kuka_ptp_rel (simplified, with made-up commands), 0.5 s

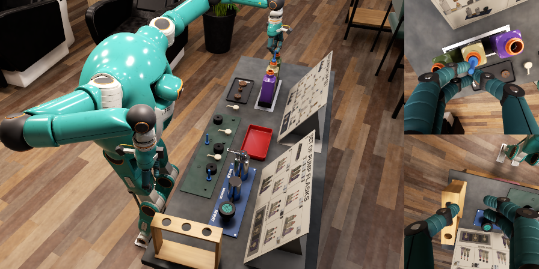R joints 99 121 -78 126 -67 94 102, 269 -434 1092, 0 0 -100, -26 97 0, 36, tips 0 -27 145, 12 26 147, -12 26 147. L joints 85 90 -71 84 -82 88 -99, 479 496 1053, 11 6 -99, -37 -92 -10, 0, tips 0 9 145, 12 -10 147, -12 -5 145. Torso joints 483. Base. Camera 605 -985 1866, -23 69 -69, 95 31 0

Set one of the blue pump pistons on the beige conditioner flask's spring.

R: GRIP(35.9)
L: PTP_REL {A1 -1.29, A2 -0.02, A3 -0.26, A4 0.58, A5 -0.23, A6 -1.58, A7 0.28}
